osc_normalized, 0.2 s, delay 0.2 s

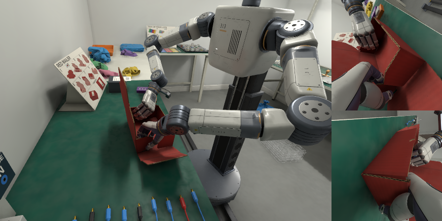R 520 -109 24, 69 -19 -70, 21 98 -6, 6, tips 15 33 124, 21 54 125, 4 54 125, -13 53 122, -27 52 109. L 565 102 27, 42 -8 -91, 17 99 -1, 0, tips 15 -40 123, 20 -52 125, 4 -52 125, -12 -51 121, -27 -52 109. Base. Camera 773 556 496, -45 -73 -52, -87 49 6

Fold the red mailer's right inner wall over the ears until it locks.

[0.000, 0.000, 0.000, 0.000, 0.000, 0.000, 0.73, 0.000, 0.000, 0.000, 0.000, 0.000, 0.000, 0.000, 0.000, 0.000, 0.000, 0.000, 0.000, 0.000, 0.010, -0.002, -0.002, 0.002, -0.004, 0.000, 0.000, 0.000, 1.00, 0.000, 0.000, 0.000, 0.000, 0.000, 0.000, 0.000, 0.000, 0.000, 0.003, 0.006, 0.000, 0.000, 0.000, 0.000, 0.000, 0.000, 0.000]
